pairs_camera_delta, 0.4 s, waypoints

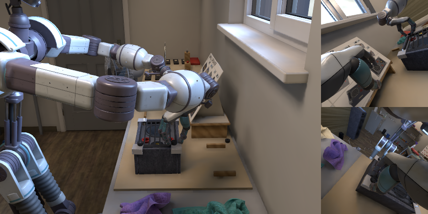R 58 133 1243, 0 93 37, -100 0 -1, 28, tips 21 34 153, 34 82 155, 8 82 154. L 108 -53 1643, 34 94 -1, -56 21 80, 58, tips 22 -18 153, 34 -97 155, 9 -97 155. Base. Camera 1588, -3 -93 -37

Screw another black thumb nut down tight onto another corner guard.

R: position x=-1 y=+2 z=-1 rotation rx=-0.6 ry=-0.8 rz=-0.3 grip=+1 thumb thumb_x=+0 thumb_y=+0 thumb_z=+0 middle middle_x=+0 middle_y=+1 middle_z=+0 | L: position x=-1 y=+1 z=+0 rotation rx=+0.0 ry=+0.0 rz=+0.1 grip=-1 thumb thumb_x=+0 thumb_y=+0 thumb_z=+0 index index_x=+0 index_y=+0 index_z=+0 | base forward=+0 left=+0 turn_left=+0.0
